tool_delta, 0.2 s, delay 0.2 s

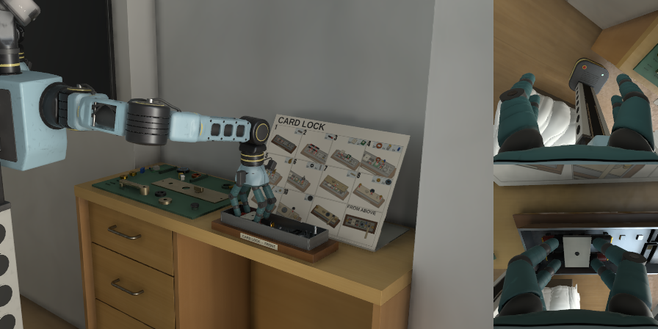R 15 558 1505, 0 100 0, 75 0 -66, 48, tips 19 -32 131, 19 32 131, -19 32 131, -19 -32 131. L -743 356 1984, 0 100 0, 98 0 -17, 112, tips 19 66 131, 19 -66 131, -19 -66 131, -19 66 131. Base. Camera 613, 0 27 96, 100 0 0

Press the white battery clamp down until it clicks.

R500500500500500500474t500508499i500492499m500490499r500510499 L500500500 B500500500
